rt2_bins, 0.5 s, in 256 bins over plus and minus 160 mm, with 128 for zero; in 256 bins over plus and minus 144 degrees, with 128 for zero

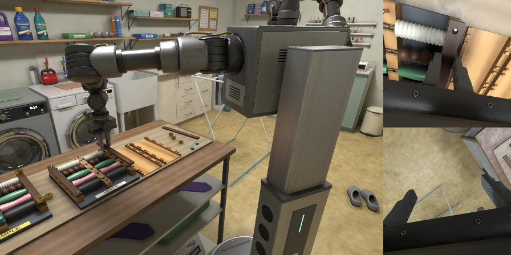R 339 -187 453, 0 0 -100, 0 100 0, 110. L 383 609 95, 1 0 -100, 46 -89 0, 20. Base. Camera -610 589 582, 85 -34 -40, -36 -93 1

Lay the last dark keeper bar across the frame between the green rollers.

0 128 128 128 128 128 128 0 129 127 114 128 128 128 255 128 128 128
